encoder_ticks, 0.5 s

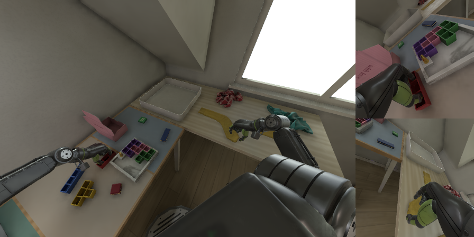R joints -33 38 50 109 68 -72 -30, 282 -523 866, 0 -1 -100, 99 12 0, 29, tips 14 16 124, 15 77 125, 7 43 74, -10 40 66, -22 39 60. L joints 71 38 -104 70 110 -29 -40, 553 168 782, 0 -1 -100, -56 83 0, 20, tips 15 -22 125, 15 -71 126, 6 -43 74, -10 -40 66, -21 -39 60. Torso joints 451. Base. Camera 92 -40 1421, 61 -33 -72, -48 -88 0
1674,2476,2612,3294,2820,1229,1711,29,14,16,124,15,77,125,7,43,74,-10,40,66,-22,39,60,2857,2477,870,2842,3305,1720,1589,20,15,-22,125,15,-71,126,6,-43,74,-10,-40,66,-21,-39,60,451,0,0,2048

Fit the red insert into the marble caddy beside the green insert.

1674,2475,2612,3294,2820,1229,1711,29,14,16,124,15,77,125,7,43,74,-10,40,66,-21,39,59,2874,2486,865,2862,3294,1715,1611,4,16,-34,121,16,-58,122,6,-43,69,-10,-40,61,-20,-40,55,451,0,0,2048
